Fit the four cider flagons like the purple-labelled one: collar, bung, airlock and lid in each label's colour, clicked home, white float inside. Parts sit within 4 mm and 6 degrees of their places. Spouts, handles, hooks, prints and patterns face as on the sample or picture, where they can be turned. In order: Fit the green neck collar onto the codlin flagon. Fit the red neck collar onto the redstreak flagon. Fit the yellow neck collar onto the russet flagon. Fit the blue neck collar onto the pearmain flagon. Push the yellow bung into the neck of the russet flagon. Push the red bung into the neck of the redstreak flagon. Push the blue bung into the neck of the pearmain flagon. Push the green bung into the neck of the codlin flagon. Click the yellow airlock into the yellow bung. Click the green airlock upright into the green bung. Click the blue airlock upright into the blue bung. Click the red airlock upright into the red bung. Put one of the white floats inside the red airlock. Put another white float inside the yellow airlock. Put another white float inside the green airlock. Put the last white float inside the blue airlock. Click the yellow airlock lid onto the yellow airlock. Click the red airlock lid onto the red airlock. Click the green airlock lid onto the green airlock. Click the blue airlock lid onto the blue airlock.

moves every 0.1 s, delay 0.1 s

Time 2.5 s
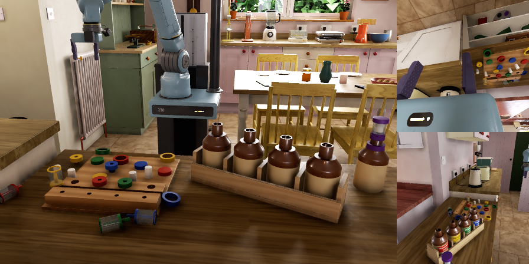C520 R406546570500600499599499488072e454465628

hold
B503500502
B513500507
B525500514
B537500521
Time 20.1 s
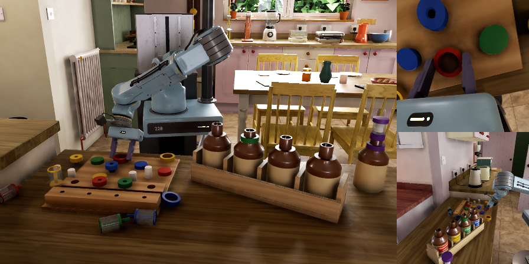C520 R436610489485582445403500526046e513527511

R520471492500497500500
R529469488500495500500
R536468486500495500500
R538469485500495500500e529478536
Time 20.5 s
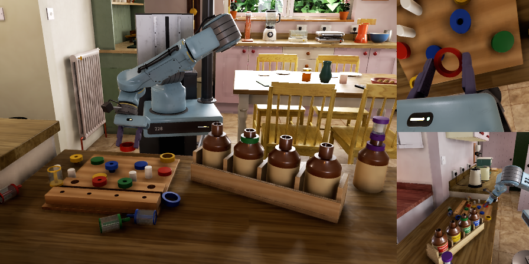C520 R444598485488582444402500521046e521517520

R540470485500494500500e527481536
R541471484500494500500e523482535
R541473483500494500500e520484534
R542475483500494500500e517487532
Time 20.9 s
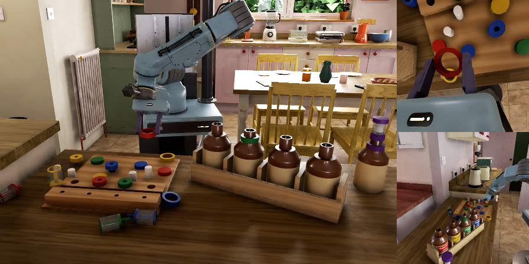C520 R462584479493582443401500513046e533508536

R543475483500494500500e515489530
R543477483500493500500e513492526
R544479482500493500500
R544482483500494500500
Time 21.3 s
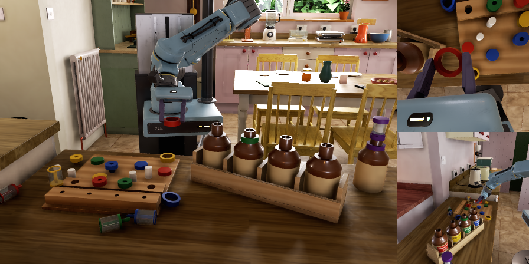C520 R481573471498582443400500503046e540503549

R547483482499493500500
R547485482499493500500e509502512
R547487482500493500500e509505508
R547491482500493500500e508507505
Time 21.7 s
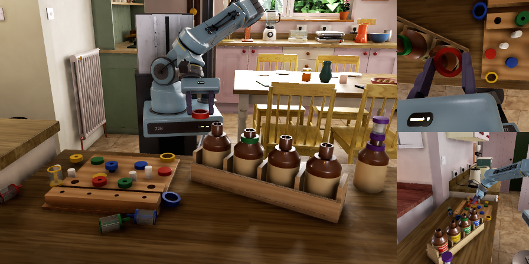C520 R498567464503582443400500494046e544502557

R548493481500493500500e507508502
R548494481500493500500e506509499
R549497481500492500500
R549501481500492500500
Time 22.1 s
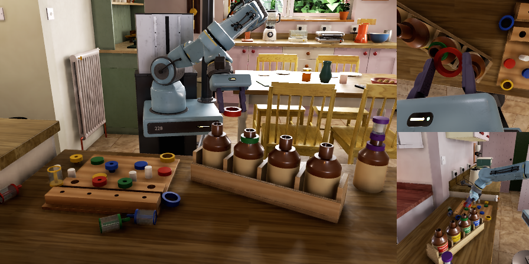C520 R522562455510582444402500483046e547506558

R549503481500493500500
R549506481499493499500
R547509482499493499500e505520487
R546511481500493500500
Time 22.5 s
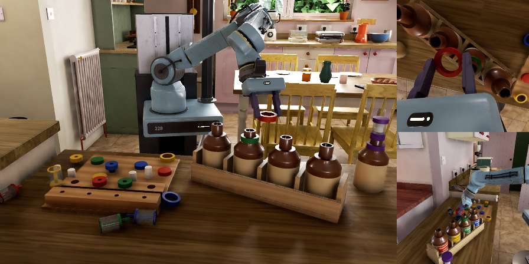C520 R544563447516582445404500472046e549511554

R545512482500493500500
R540511484500494499500
R530509489500495499500
R518506492499497500500
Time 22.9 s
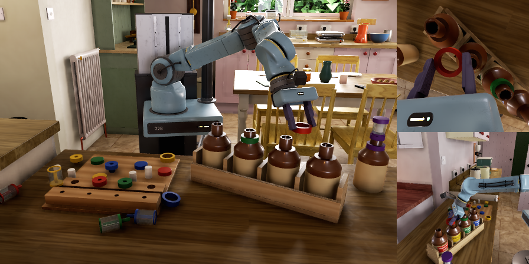C520 R564568439522582447407500462046e550521547

R508502496
R502501499
hold
hold
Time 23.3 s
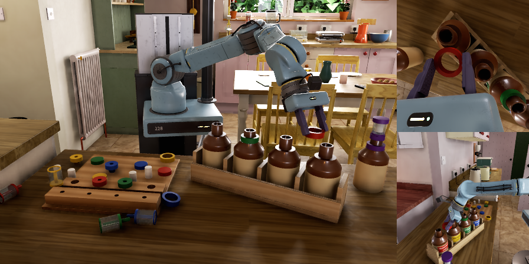C520 R569570437523582447408500460046e550524545

R501500497
R503500492
R507501486
R510502482
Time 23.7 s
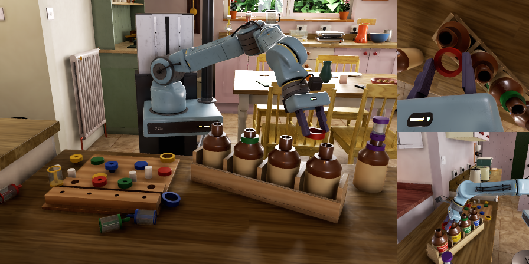C520 R569570436523582447408500460046e549525543

R509502482
R507503485
R505503492
R503506496
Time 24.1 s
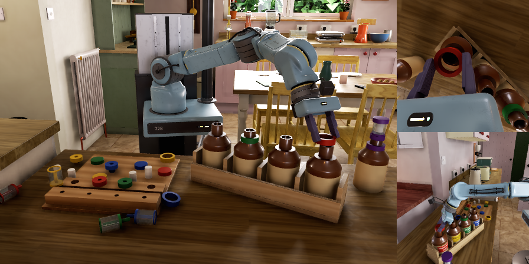C520 R573571429523582447408500460046e545530535

R501508499
R500510500
R500511500
R500513500
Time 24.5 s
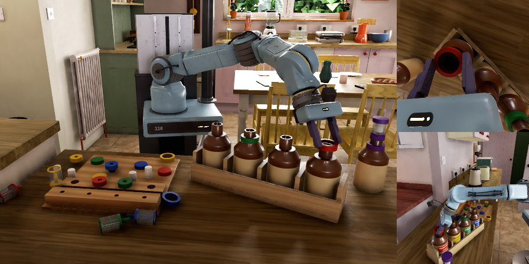C520 R574574428523582447408500460046e545532534

R499513500
R500510500
R500506500
R500505500
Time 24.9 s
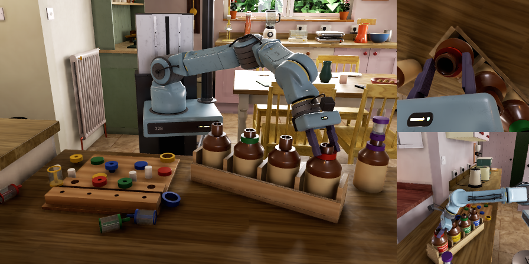C520 R574579428523582447408500460046e546534534

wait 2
R500503500
R500502500501500501510
R500500500501500501509
R500499500
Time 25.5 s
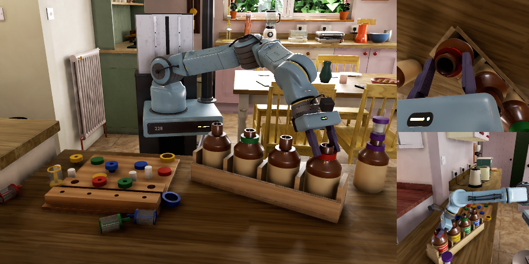C520 R574579428524582447408501460046e546534534

R499498500
R497495500
R496489502
R495483505
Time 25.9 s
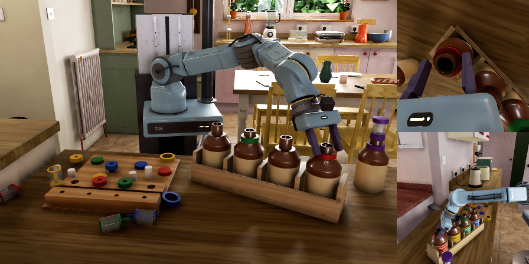C520 R574579428523582448408500460055e546534534

R489479510
R480478514e505479517
R469480518
R460484520
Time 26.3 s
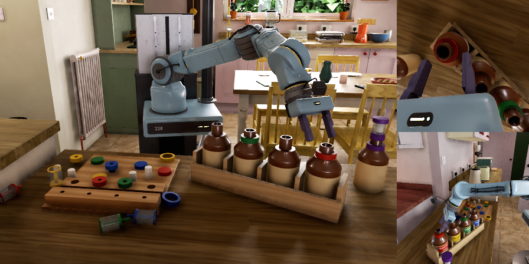C520 R568570432523582448408500460055e547526539

R454486521
R453489522500501500500
R453492523
R452494524501501500497e494478514
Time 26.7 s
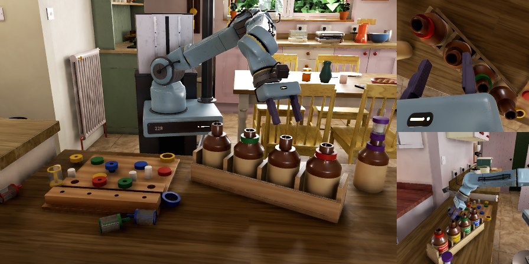C520 R551564439523582447408500460055e546513548

R452496524
R453500524
R453503525500501500500
R454506526e492486505
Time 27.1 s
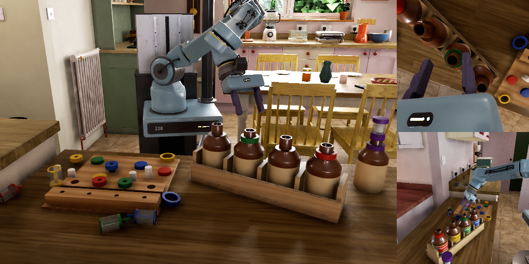C520 R528562451523582447408500461052e543503553

R454510526500501500500
R456514525
R457519526501501500500
R458522526e492499490
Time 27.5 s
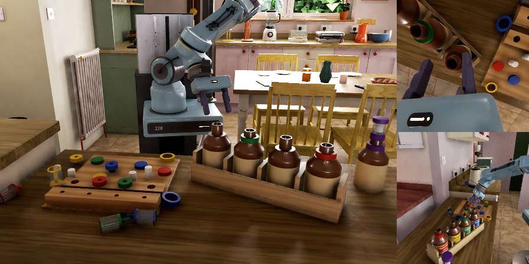C520 R508566463522581446407500462052e538497554

R461526526500501500500
R463530526500502500500
R466532524
R468535524e491515471
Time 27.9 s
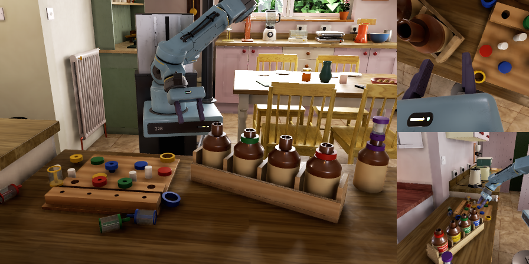C520 R490577474521582446407500464052e534498548

R471539524e491521468
R474541522500501500500e489524466
R478538518e488525467
R483534515
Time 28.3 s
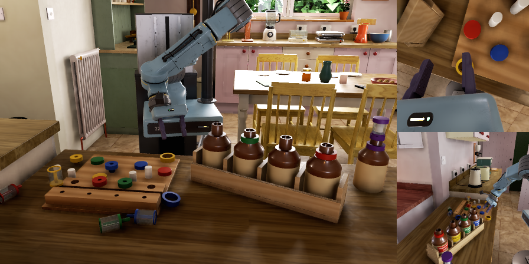C520 R477594485520582446406500465052e529506535

R490525509
R496515504
R499507501
hold
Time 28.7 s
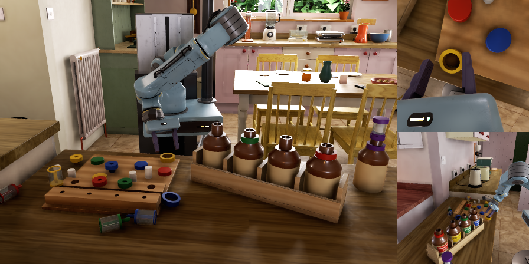C520 R472605489520582446406500465052e526514525

R500500500
hold
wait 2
R500503500
R501506501
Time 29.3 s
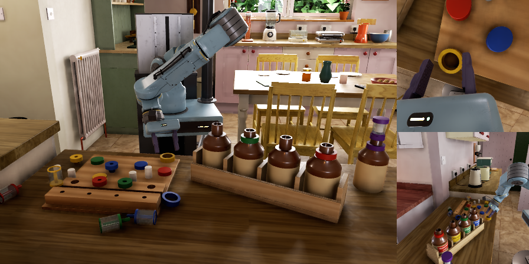C520 R472606489520582446406500465052e525514525

R501510501
R501513502
R501511501
R501507500500500500492
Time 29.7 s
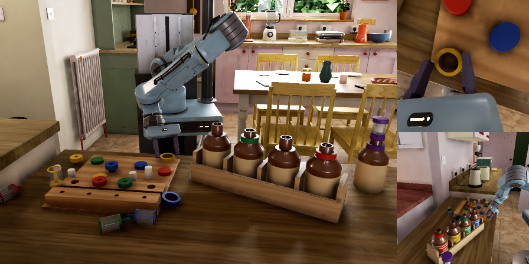C520 R472611490520582446406500465052e525518523

hold
R501501501
hold
R501500500500500500497
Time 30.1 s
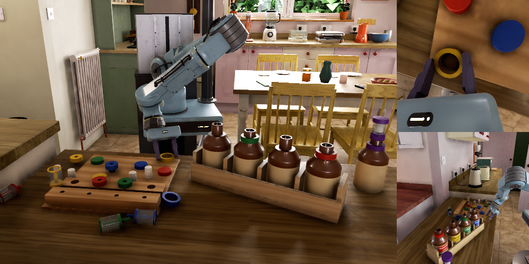C520 R473612490520582446406500466046e525519522

R501500500
hold
hold
hold
R500496500
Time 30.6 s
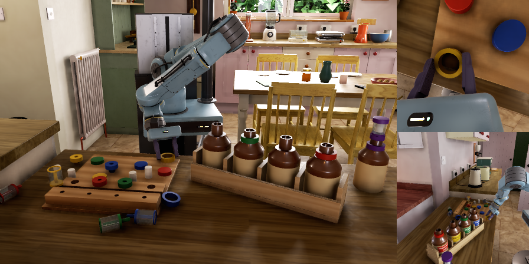C520 R473612490520582446406500466046e526519522

R500490499
R502481498e505486512
R505472495
R510464491
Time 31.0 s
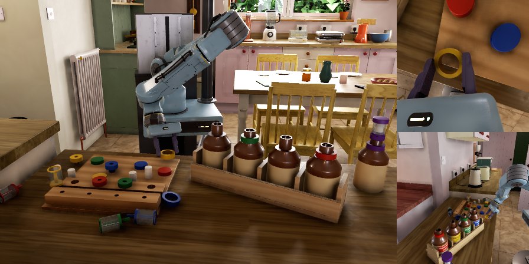C520 R473609489520582446406500466046e527516525

R515459486
R519459484e511472535
R522459482e511476534
R525460481e509479533
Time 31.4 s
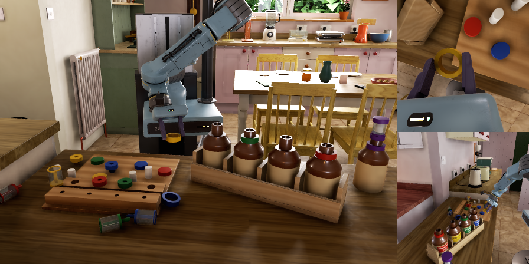C520 R480590484520582446406500465046e531503539

R527462480e508483530
R530465479e508488527
R533468479
R537473479500500501500
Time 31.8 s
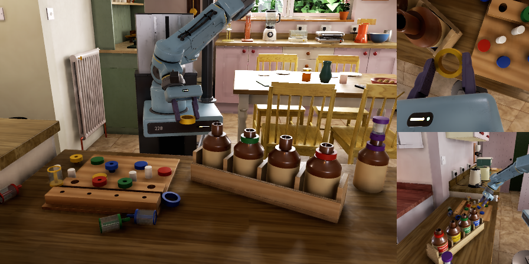C520 R492573475520582446406500465046e534495552

R540478479
R543484478e512507510
R545490478e513511505
R546496479e514514503
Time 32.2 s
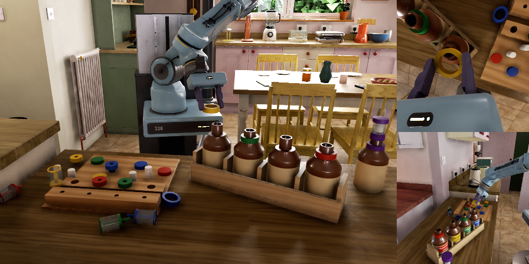C520 R509563466520582446406500465046e539495559

R546500481e515517500
R546506482
R546510483
R544514484
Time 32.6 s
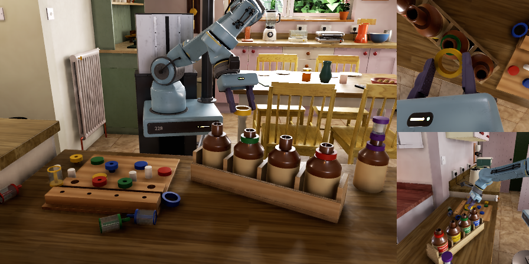C520 R530563457520582446406500465046e545502559

R539514487
R530511490
R518507494
R508503497
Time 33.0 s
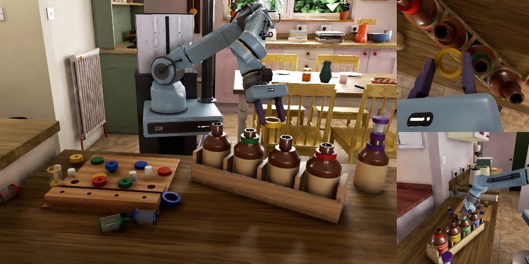C520 R547569451520582446406500465046e550510557

hold
hold
hold
R501500497
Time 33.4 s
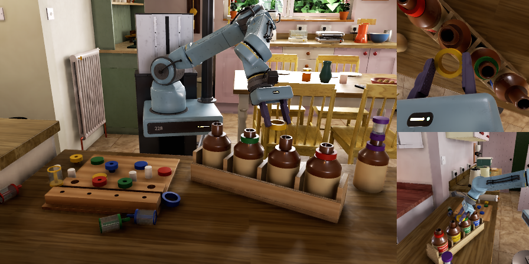C520 R549569450520582446406500465046e550512556

R503501492
R505502485e500511488
R506502481
R507502481
